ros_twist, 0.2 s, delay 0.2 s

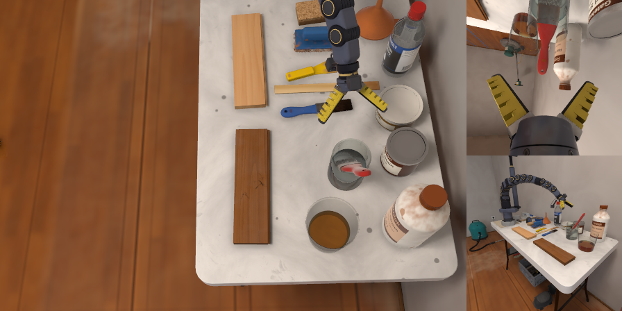R 309 617 972, 44 60 -67, -81 58 -1, 88. Camera 758 820 1902, -21 -33 -92, -70 71 -9

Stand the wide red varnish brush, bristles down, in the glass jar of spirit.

twist: {linear: {x: -0.002, y: -0.002, z: 0.007}, angular: {x: 0.00, y: 0.00, z: 0.00}}
gripper: {position: 0.088}
